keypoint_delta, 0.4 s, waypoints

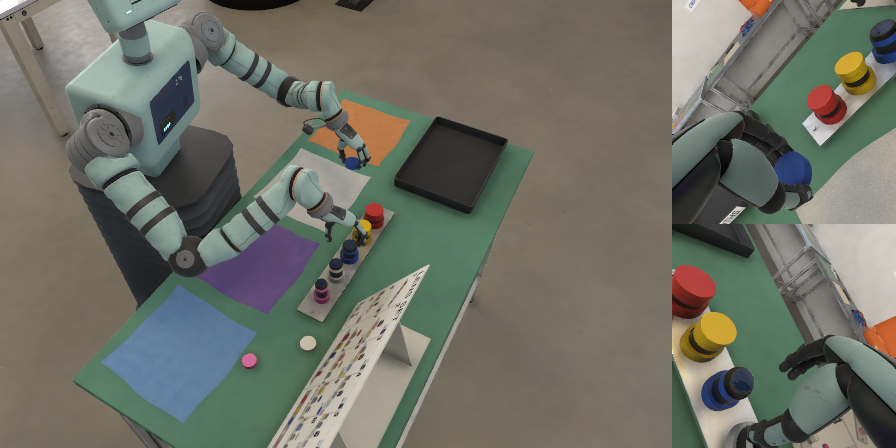R 18 996 806, 2 100 -9, 99 -3 -12, 60, tips 13 3 104, 18 75 105, 3 76 105. L 42 986 1068, 1 100 0, -88 1 48, 32, tips 13 -17 104, 18 -61 105, 3 -62 105. Base. Camera 1103, 0 76 65, 100 0 0

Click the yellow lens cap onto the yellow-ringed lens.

R463497432502500509493502513t500500500i500500500m500500500 L496504430517500494486500502t502472491i499519494m500509497 B500500500
